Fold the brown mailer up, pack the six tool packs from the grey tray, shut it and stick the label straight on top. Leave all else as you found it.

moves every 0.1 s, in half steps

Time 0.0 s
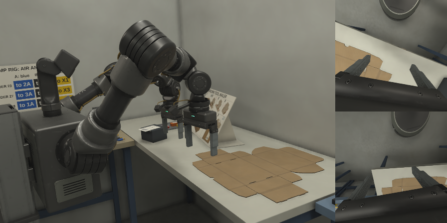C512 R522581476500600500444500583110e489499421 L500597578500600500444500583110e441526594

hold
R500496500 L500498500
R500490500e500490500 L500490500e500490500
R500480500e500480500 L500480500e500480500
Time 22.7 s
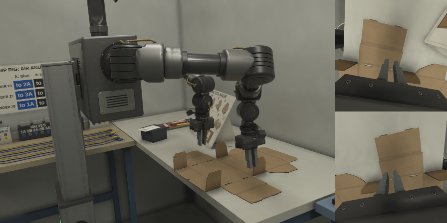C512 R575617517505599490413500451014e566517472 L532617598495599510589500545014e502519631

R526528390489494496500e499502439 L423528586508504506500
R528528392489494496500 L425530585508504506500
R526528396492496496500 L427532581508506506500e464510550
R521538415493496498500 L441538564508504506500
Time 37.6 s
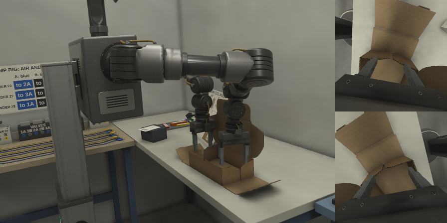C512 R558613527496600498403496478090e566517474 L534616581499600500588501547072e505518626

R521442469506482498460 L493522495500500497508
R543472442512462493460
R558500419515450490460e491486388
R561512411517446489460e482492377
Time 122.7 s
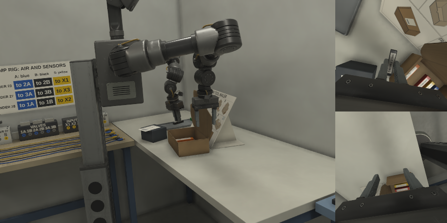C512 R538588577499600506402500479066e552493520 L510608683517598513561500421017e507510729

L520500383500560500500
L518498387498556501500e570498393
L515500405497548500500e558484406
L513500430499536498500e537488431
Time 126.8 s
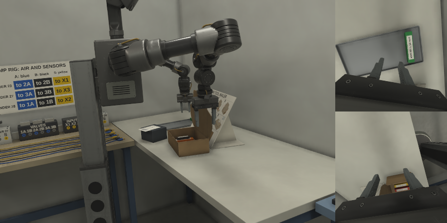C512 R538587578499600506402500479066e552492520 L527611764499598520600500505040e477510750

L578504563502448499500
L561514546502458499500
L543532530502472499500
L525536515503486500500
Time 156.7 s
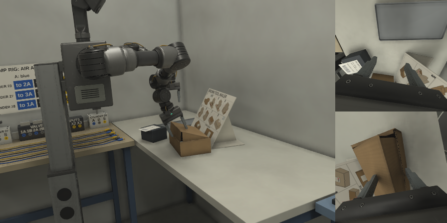C512 R509609630535594507408535481076e511509583 L503587733504599490598499519076e442499735

R489514496495500525500 L497494528
R487520497493500529500 L500498510504498502500
R489524496494500531500
R492522496496500529500 L500500500
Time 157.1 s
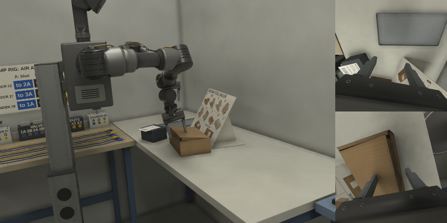C512 R507613629517599503404517480076e513512579 L503586737501600493598500521076e444499734

R496518498495500522500
R497516500496500514500
R499510498498500507500
R500498500
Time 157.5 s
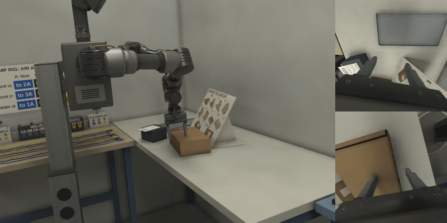C512 R506615629506600501402506479076e514514578 L503586737501600493598500521076e444499734

R499468498
R500442500e505450496
R502452499e502458499 Le499490498
Re502484499
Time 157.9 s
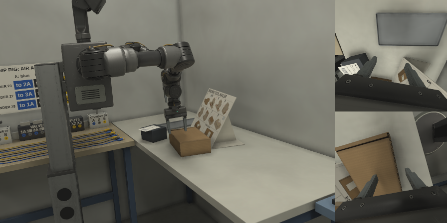C512 R506607629505600501402505479075e514508577 L503586737501600494598500521076e444498734

hold
R500500500
hold
hold
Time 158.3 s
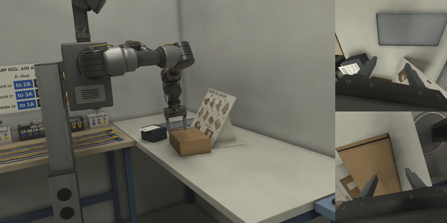C512 R506607629505600501402505479075e515508577 L503586737501600493598500521076e444497734

L499498498
R497496500 L496498498
R497496500
L497498500
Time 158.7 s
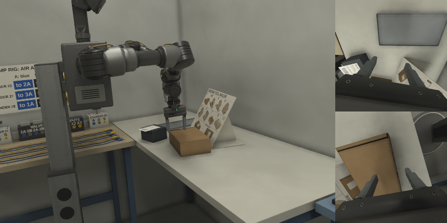C512 R506606629505600501402505479075e514507577 L502586737501600493598500521076e444497734

hold
hold
R479490515509492492466
R459482531519484485500
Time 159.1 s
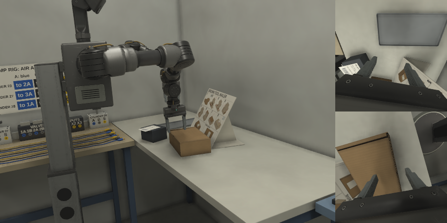C512 R504606630507600503403508478075e514507577 L502586737501600493598500521076e444497734

R437488546528476477500
R426500555532472473500
R420506558534470472500
R422504559536470471500e470534545
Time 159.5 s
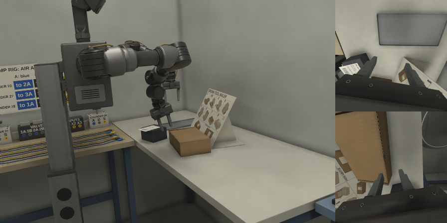C512 R490605641522594527412531464041e511509583 L502586737501600493598500521076e444497734

R419504559536470471500e469568538
R419504559536470471500e470598527
R419502559536470471500e470616514
R419500559536470471500e468614503
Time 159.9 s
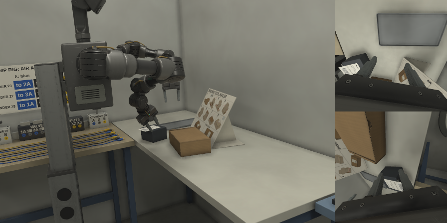C512 R473606654530578555430558458041e504526589 L502586737501600493598500521076e444497734

R424502552531472472500e473582502
R430502547530474473500e470512527 L500500500
R444500538525480480500e473470543
R459500529519484485500e480472532
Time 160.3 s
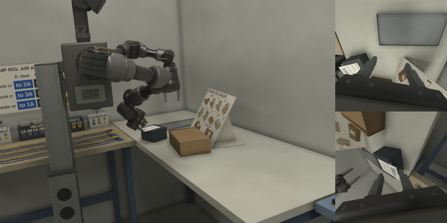C512 R458606664531558575450577461041e498534594 L502586737501600493598500521076e444497734

R471500518512488490500e492494512
R486498509508492494500e495500504
hold
hold
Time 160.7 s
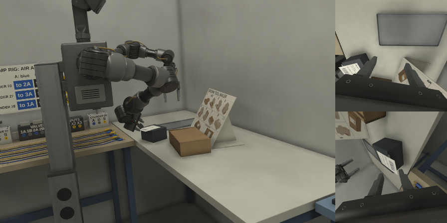C512 R454606666530552580456582463041e497534595 L502586737501600493598500521076e444497734

hold
hold
hold
R509514521e497510500
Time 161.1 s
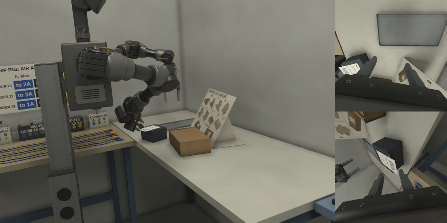C512 R454606666529552580456582463041e497533595 L502586737501600493598500521076e444497734

R517528540500498500500e493524498
R518530544e492526496
R512522534e493520498
R505512519e496512498
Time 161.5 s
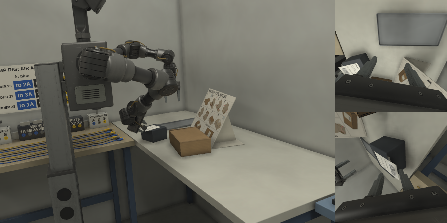C512 R457611674529552580457582462041e495538595 L502586737501600493598500521076e444497734

Re499506498
hold
R502500499500498500460
R500500500500498500460
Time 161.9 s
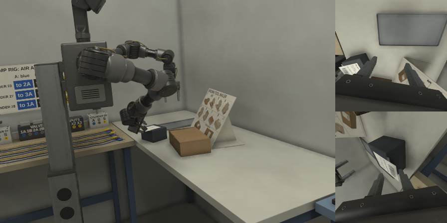C512 R458612675528552580457582462041e495539595 L502586737501600493598500521076e444497734

R500500500500500500460
hold
R503498503503500500471
R508500506
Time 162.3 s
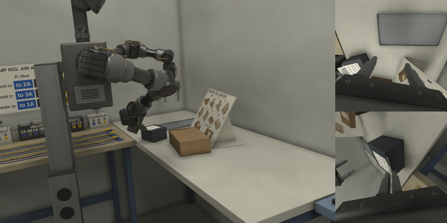C512 R456611674528552581457582462002e495538595 L502586737501600494598500521076e444497734

hold
R508506506
hold
hold
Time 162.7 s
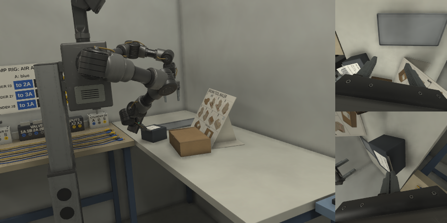C512 R457611674528551581457582463001e495537595 L502586737501600494598500521076e444497734

R510494510495502504500e516530469
R514480514491502508500e528552443
R517468517487500513500e527566432
R518454519487500516500e513564440
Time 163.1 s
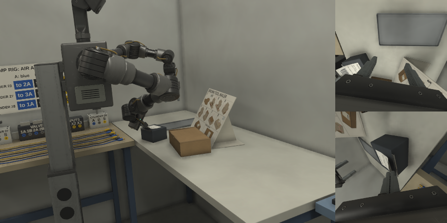C512 R459607677526557578453578459000e499546587 L502586737501600493598500521076e444497734

R517442514485500520500e497560458
R519434513482500522500e481542490
R520424509478500523500e478512521
R523420502478502523500e489470540
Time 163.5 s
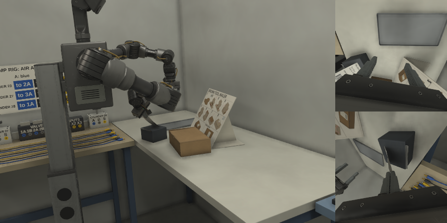C512 R463593679515569570442564450000e496554583 L502586737501600494598500521076e444497734

R543438480484508518500e525432521
R567458458490516513500e556412490
R585476443492520509500e570410463
R592488435494522508500e566422448
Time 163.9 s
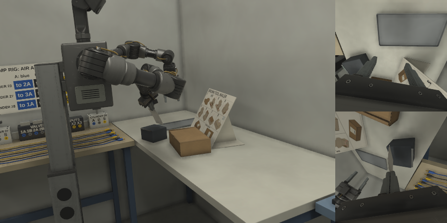C512 R472584674513576563432553450000e505539582 L502586738501600493598500521076e444497734

R592494432495522507500e560434438
R589496435497522505500e552452434
R590494439497522505500
R585496440497520505500
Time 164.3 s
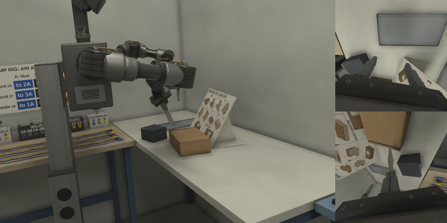C512 R494583659520579558421548461000e516529569 L502586737501600493598500521076e444498734

R581496441497518505500
R576496445497516505500
R569496451497516505500
R563496456498516504500
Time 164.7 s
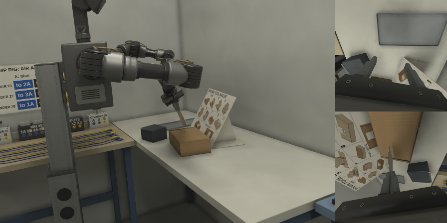C512 R510582648523581554415544470000e521527556 L502586737501600493598500521076e444497734

R555498460498514504500
R549498465498512504500
R544500469497510503500
R537504472498510501500
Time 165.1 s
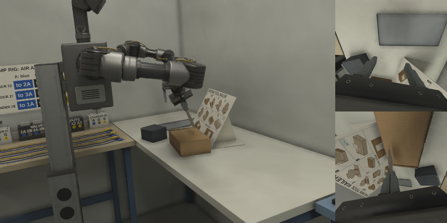C512 R521581640526583550412541478000e523527548 L502586737501600493598500521076e444497734

R524514483
R512522490
R505518496
hold
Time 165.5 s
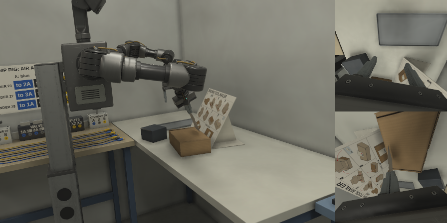C512 R525585637527583549411541480000e523529545 L502586737501600493598500521076e444497734

hold
hold
R504510499
R509522498
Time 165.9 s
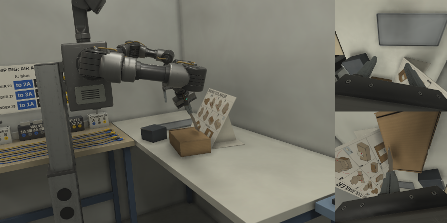C512 R525585638527583549411541480000e523530544 L502586737501600493598500521076e444497734

R507528496
R499526498
R482524494e497510497
R469520494
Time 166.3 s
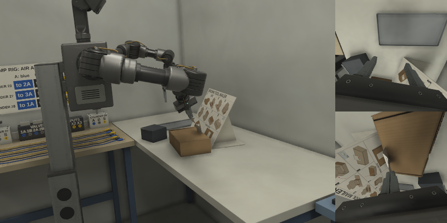C512 R525591637527583549411541480000e523533543 L502586737501600493598500521076e444497734

R466520494
R468524493
R474528493
R476532493
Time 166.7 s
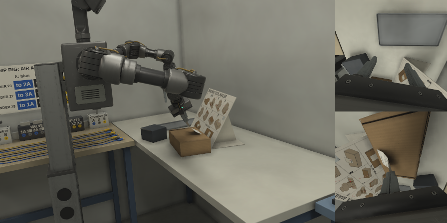C512 R518596636527583549411541480000e521537543 L502586737501600493598500521076e444497734

R478536495
R481538495
R483538496
R486538496500500500526
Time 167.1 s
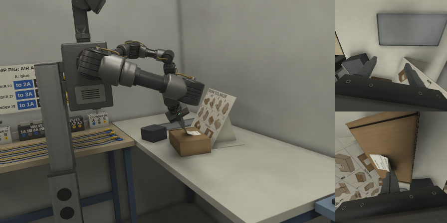C512 R514604635527583549411541480000e519543542 L502586737501600493598500521076e444497734

R490524498
hold
hold
hold
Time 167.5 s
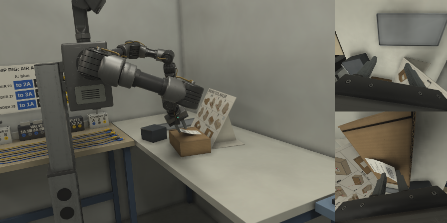C512 R513607634527583549411541480026e518546542 L502586737501600493598500521076e444497734

hold
R500500500498500501528
R500506503489502506500
R500510503479504512500
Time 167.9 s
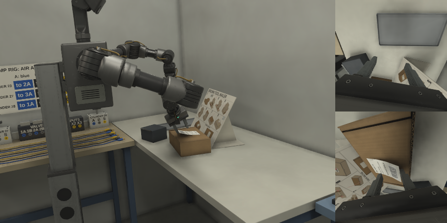C512 R513607634526584547410539479054e518545544 L502586737501600494598500521076e444497734

R498510504471506516500
R499510506471506516500e498454574
R497510505471506516500e497446575
R497508503471506516500e493446573
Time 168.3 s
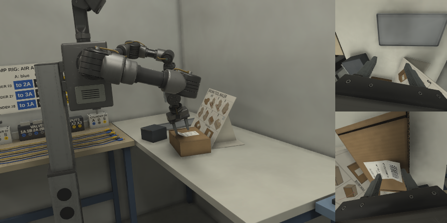C512 R513610636518593531406526477054e518536558 L502586737501600493598500521076e444497734

R496508501471506516500e487450573
R498508501471506516500e482454572
R498508504473504514500e476458574
R498506504476504515500e473466568
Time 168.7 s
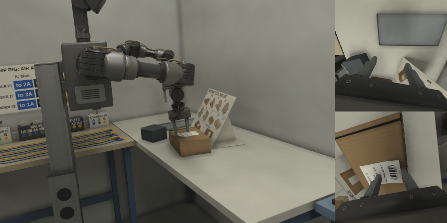C512 R512612636507599508403508477054e514527573 L502586737501600494598500521076e444497734

R498502501485504510500
hold
R500500497
hold
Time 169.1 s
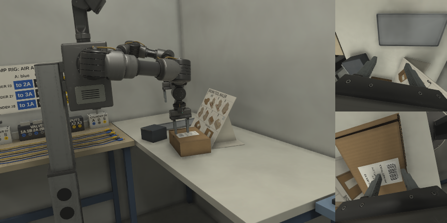C512 R512612636503600501402503479054e512525579 L502586737501600493598500521076e444497734

hold
R497510503499498498500
R497520503e493502511
R497522500e497496505
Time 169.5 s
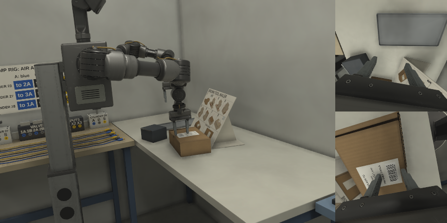C512 R512614637503600500403503478054e511525580 L502586737501600493598500521076e444497734

R502518499e498496504
R499514498
R499510498
R497496497
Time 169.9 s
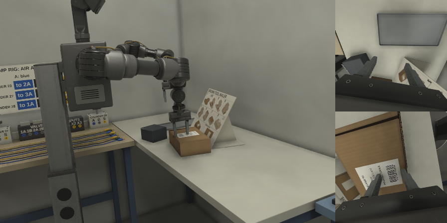C512 R512615637504600501403504478054e511524580 L502586737501600494598500521076e444497734

R499482498500500503493e505480496
R511480501e503476500
R521492503
R515516503
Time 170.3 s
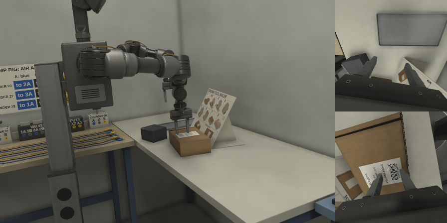C512 R514613637503600501402503478047e511521581 L502586737501600493598500521076e444497734

R507528502
R503522500
R500512500
R500496500
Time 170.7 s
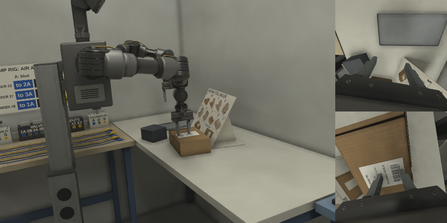C512 R514615637503600501402503478047e511522581 L502586737501600494598500521076e444497734

R503482500
R520482502
R531496506
R522516505
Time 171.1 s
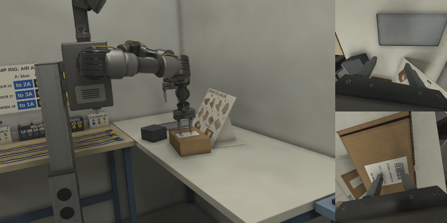C512 R518613638503600501402503478047e511521582 L502586737501600493598500521076e444497734

R510528502
R503522500
R500512500
R500498500
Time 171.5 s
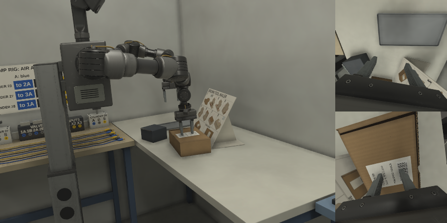C512 R519615638503600501403503478046e510522583 L502586737501600494598500521076e444497734

R503482500
R518482503
R529496504
R524516504
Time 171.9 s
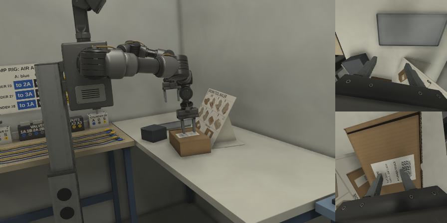C512 R522613639503600501402503478047e510521583 L502586737501600493598500521076e444497734

R510528502
R501522502
hold
hold
